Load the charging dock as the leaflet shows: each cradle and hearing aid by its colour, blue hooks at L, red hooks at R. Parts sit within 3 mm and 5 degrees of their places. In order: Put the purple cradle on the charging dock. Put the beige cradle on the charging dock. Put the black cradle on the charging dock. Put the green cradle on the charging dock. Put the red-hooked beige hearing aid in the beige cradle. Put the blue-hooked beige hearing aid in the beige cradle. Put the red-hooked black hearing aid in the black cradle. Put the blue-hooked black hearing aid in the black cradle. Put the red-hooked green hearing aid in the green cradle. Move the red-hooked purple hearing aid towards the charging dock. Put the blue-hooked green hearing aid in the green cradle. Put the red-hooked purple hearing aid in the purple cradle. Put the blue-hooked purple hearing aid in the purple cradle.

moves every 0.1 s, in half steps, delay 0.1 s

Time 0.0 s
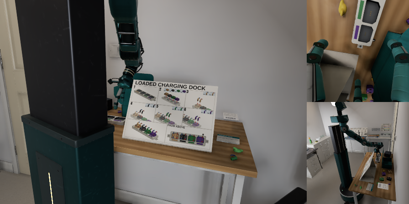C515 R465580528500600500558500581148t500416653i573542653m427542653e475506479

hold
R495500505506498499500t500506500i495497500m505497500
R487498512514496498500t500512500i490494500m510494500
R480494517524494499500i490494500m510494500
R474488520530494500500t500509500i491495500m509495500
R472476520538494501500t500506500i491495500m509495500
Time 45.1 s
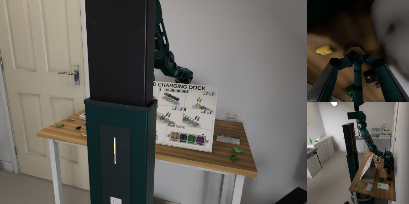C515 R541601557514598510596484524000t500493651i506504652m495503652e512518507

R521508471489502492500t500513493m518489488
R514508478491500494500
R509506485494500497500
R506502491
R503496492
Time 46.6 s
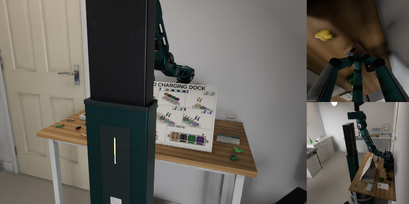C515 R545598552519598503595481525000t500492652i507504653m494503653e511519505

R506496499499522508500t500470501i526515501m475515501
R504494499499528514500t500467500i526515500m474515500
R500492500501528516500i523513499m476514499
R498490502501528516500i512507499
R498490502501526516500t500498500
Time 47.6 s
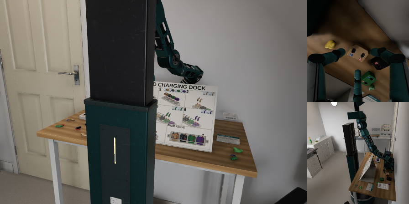C515 R544595552500600500599500490069t500457652i537521652m463521653e518516506

hold
R498516498
R499532496
R498538498
R500534500
R500526500
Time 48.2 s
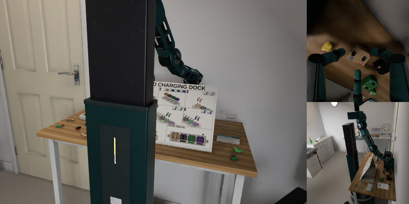C515 R544601552500600500600500490069t500458652i537521652m463521653e520515507

R500516500
R500508500
hold
hold
hold
Rt500505500i496498500m505497500
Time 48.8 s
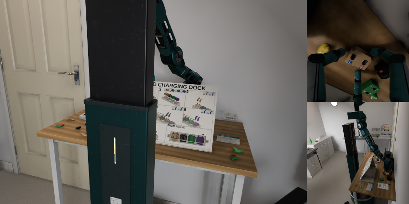C515 R544604552500600500600500490069t500458652i537521652m463521653e522513510

hold
Rt500505500i496497500
Rt500505500i496497500m505497500
Rt500505500i496497500m505497500
Rt500505500i496497500m505497500
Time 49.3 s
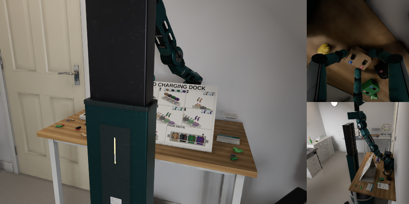C515 R544604552500600500600500490056t500464652i532519652m469518653e522513510

Rt500505500i496497500m505497500
Rt500501500i499500500m501499500
Rt500505498i493496498m507496497
Rt500510496i487492495m513492494
Rt500514495i482490493m518490492
Rm516491493
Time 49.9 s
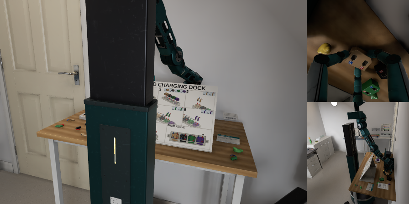C515 R544604552500600500600500490049t500468652i530517653m473516652e522513510

R500494500t500512496
R500482500m516491494
R500468500500502500500
R504454501
R513434498504510501500
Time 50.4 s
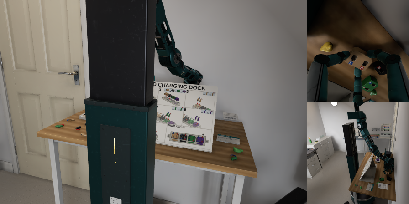C515 R544601552500600500599500490047t500469652i529517652m474515652e520515507

R529412495510520502500
R536404490514528499500
R532404492520534491500
R519404493521534484500
R507400495522532478500
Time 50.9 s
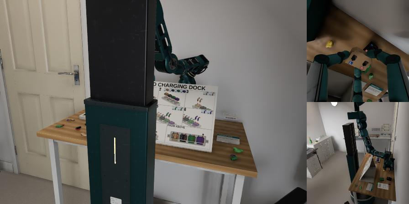C515 R552576550505599512595499468047t500469652i529517652m474515652e515520497

R487394502521524471500
R467390512521514465500
R444398527521500461500
R420416540522484459500
R400434549521472461500
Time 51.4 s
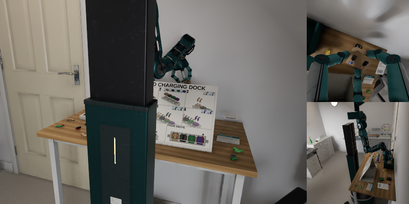C515 R547551553533590527587482454047t500469652i529517652m474515652e501526488

R391450551520466467500
R388460549518468477500
R386464546521476487500
R384466544523486498500
R383468542524498512500
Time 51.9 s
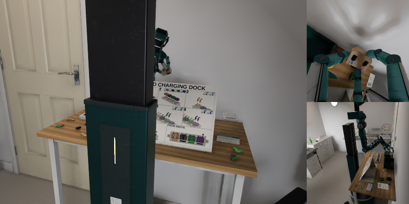C515 R519537567545573552589465472047t500469652i529517652m474515652e490528482

R384468536527510529500
R385470530526520545500
R394474522522524557500m516492494
R407478518517526564500m516492494
R421486512510524567500i483491493m516492494
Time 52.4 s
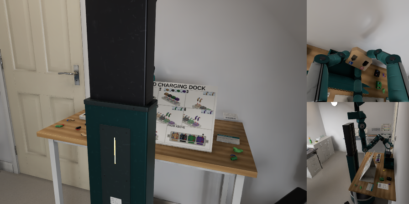C515 R486528577530571564589504455047t500469652i529517652m473515652e487528480

R425490509504522568500m516492494
R426498505498520569500m516492494
R422506502492516568500m517492494
R411522498485510560500m517492494
R399540494481500547500m517492494
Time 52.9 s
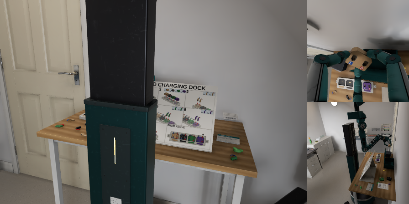C515 R464528579495580560561550439047t500469652i529517652m473515652e487528480

R392558489479488525500m517492494
R395572483480476500500m517492494
R400580480483466483500m517492494
R405584475485460471500m517492493
R410588468485458469500m517492493
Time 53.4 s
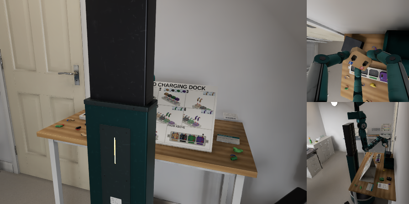C515 R436546575480588543568544441047t500469652i529517652m473515652e484528483

R416592460485458471500m517492493
R423596456480462474500m517492493
R431600453475470479500i483491494m517493494
R439598453472478485500i483491494m517493494
R448594452474482489500i483491493m517493493
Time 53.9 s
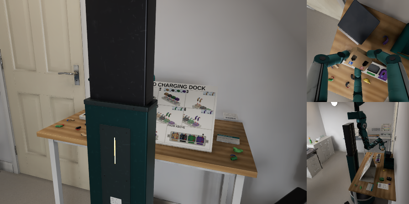C515 R415571564492598520591516461047t500469652i529517652m473515652e476526492

R455584455475486489500i483491493m517493493
R464574461479490490500i483491493m517493493
R473560469485492493500i483491494m517493494
R484550477491494496500i483491494m517493494
R492534486i483491494m517493494
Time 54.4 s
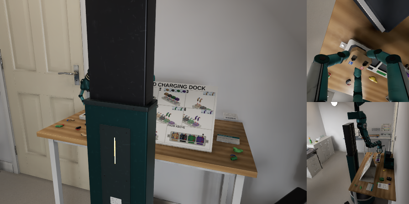C515 R405592553500600501595501470047t500469652i529517652m474515652e467522499

R499514496498500500500i483491493m517493493
R500502500500500500500i483491493m517493493
Ri483491493m517493493
Ri483491494m517493494
R500506500500498500500i483491494m517493494
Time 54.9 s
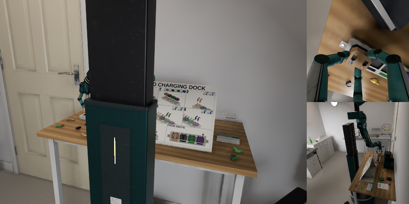C515 R405595552500600500596500470047t500469652i529517652m474515652e465521500

R498520498500496500500i483491494m517493494
R498526498500496500500i483491493m517493493
R500522498i483491493m517493493
R502514500500498500500i483491493m517493493
R500510500i483491494m517493494
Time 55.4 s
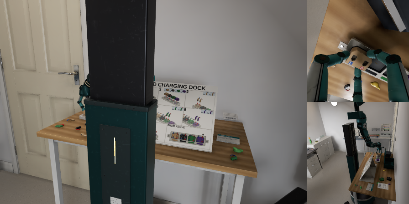C515 R405600552500600500596500473047t500469652i529517652m474515652e464520501

R500508500i483491494m517493494
R500508500i483491494m517493494
R500508500i483491493m517493493
R500508500i483491493m517493493
Ri483491493m517493493
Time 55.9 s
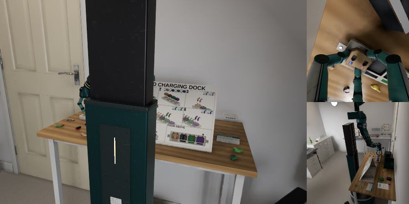C515 R405602552500600500596500473047t500469652i529517652m473515652e463520502

Ri483492494m517493494
Ri483492494m517493494
Ri483492494m517493494
Ri483492494m517494494
Rt500506498i491496497m509497497
Rt500501500i499500500m501500500
Rt500499500i501500500m499500500
Rt500498500i501501500m499501500
Rt500498500i501501500m498501500
Rt500497500i502501500m498501500
R500502500t500494500i506503500m493504500
Rt500494500i507504500m492505500
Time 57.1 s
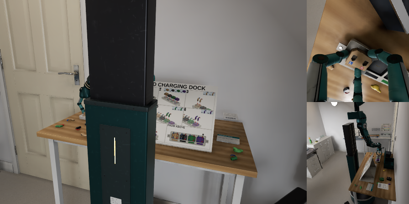C515 R405602552500600500596500473053t500465652i531518652m471517652e463520502

Ri507504500m491505500
Ri506503501m493504501
R500492500
R500476500i500500501
R500462500i497498500m501499500
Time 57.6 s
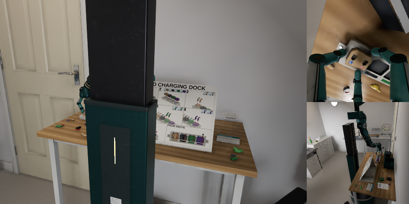C515 R405601552500600500596500473069t500460652i539522653m462522653e463520502

R500454500i496498500m503498500
R500464500
R500482500
R500496500
hold
